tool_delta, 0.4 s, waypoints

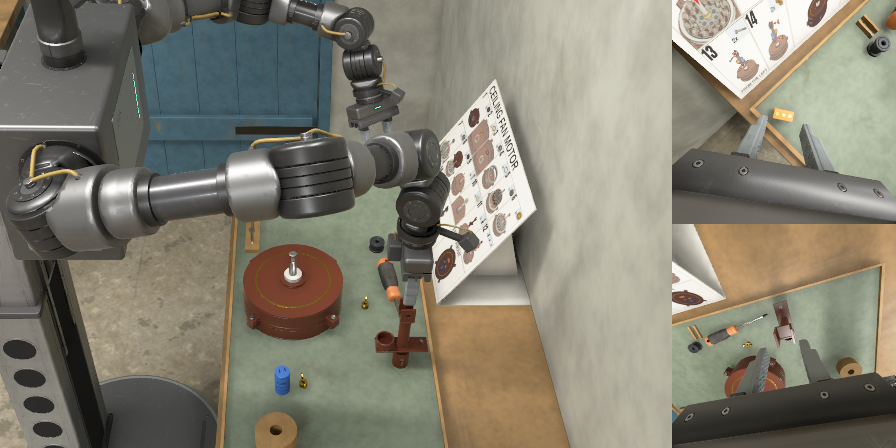R 163 1075 989, -1 100 1, 1 1 -100, 43. L 147 1216 1540, 25 90 -36, -81 -1 -58, 46. Base. Camera 1294, 2 69 73, 100 -4 0

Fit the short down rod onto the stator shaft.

R502501556499501496500 L499500499
